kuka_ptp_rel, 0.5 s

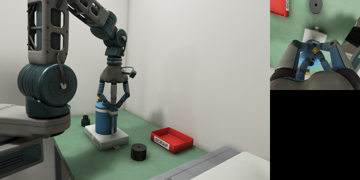R joints 54 -61 -5 126 0 58 -130, 432 -98 174, 0 0 -100, -73 68 0, 17, tips 0 -18 156, 19 0 156, 0 18 156, -18 0 156. Torso joints 580. Base. Camera -60 -621 375, 75 63 -19, 65 -76 5

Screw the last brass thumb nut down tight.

PTP_REL {A1 -3.71, A2 4.83, A3 -2.04, A4 2.18, A5 0.08, A6 -0.32, A7 57.75}
GRIP(2.7)
